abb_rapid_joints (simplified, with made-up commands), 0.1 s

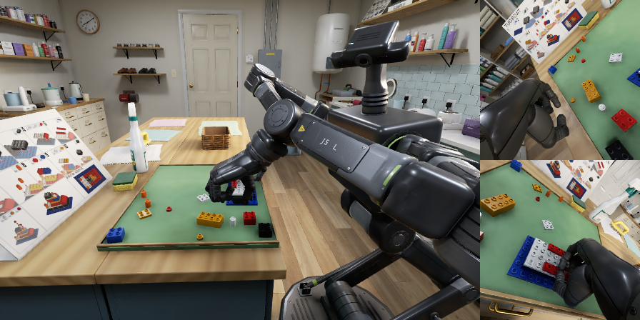R joints 130 19 -109 130 -106 87 -54, 403 -48 49, 5 -1 -100, 97 -26 5, 0, tips 17 38 106, 20 54 107, 6 45 63, -10 42 56, -22 42 51. L joints 113 59 -85 123 74 -75 53, 486 191 114, 6 -2 -100, -97 24 -6, 6, tips 17 -32 107, 18 -62 108, 6 -44 74, -9 -40 66, -21 -39 59. Torso joints 188. Base. Camera 513 646 392, -11 -93 -35, -99 11 1
T_ROB_R: MoveAbsJ [130.3,18.7,-109.4,130.3,-106.0,87.1,-54.1], v10, fine, tool0;
T_ROB_R: g_MoveTo 0.0;
T_ROB_R: Set_thumb [17.0,38.5,105.6];
T_ROB_R: Set_index [19.5,54.1,107.2];
T_ROB_R: Set_middle [6.2,44.6,63.2];
T_ROB_R: Set_ring [-10.3,42.3,56.0];
T_ROB_R: Set_little [-21.9,42.1,50.9];
T_ROB_L: MoveAbsJ [112.6,59.2,-84.9,122.8,73.7,-74.5,52.8], v10, fine, tool0;
T_ROB_L: g_MoveTo 5.9;
T_ROB_L: Set_thumb [17.2,-31.7,106.7];
T_ROB_L: Set_index [17.8,-61.8,108.1];
T_ROB_L: Set_middle [6.1,-43.5,73.7];
T_ROB_L: Set_ring [-9.4,-40.3,66.2];
T_ROB_L: Set_little [-20.9,-39.1,59.3];
Set_torso [187.6];
Set_base [0.0,0.0,0.0];

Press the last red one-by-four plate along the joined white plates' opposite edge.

T_ROB_R: MoveAbsJ [130.1,18.3,-109.5,130.1,-106.2,87.1,-53.9], v20, fine, tool0;
T_ROB_R: Set_thumb [19.1,41.5,104.1];
T_ROB_R: Set_index [19.7,51.1,106.3];
T_ROB_R: Set_middle [6.2,44.6,63.1];
T_ROB_R: Set_ring [-10.4,42.9,56.1];
T_ROB_R: Set_little [-21.5,42.1,50.7];
T_ROB_L: g_MoveTo 6.0;
T_ROB_L: Set_thumb [17.1,-31.6,106.7];
T_ROB_L: Set_index [17.5,-61.5,108.1];
T_ROB_L: Set_middle [5.7,-43.8,73.2];
T_ROB_L: Set_ring [-9.5,-40.3,66.4];
T_ROB_L: Set_little [-20.6,-39.1,59.3];
Set_base [0.1,-0.2,0.0];
